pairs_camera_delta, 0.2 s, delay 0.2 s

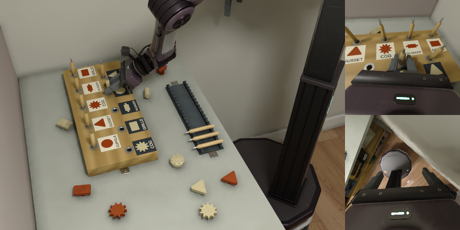R 232 -415 1598, 0 73 69, 48 -61 64, 110. L -221 -94 1447, -82 47 33, -10 -69 72, 22. Base. Camera 1788, 0 -72 -69

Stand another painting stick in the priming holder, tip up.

R: position x=+0 y=+0 z=+0 rotation rx=+0.0 ry=-0.1 rz=+0.1 | L: position x=+30 y=-4 z=-11 rotation rx=+0.0 ry=+1.8 rz=-2.6 | base forward=+0 left=+0 turn_left=+0.0
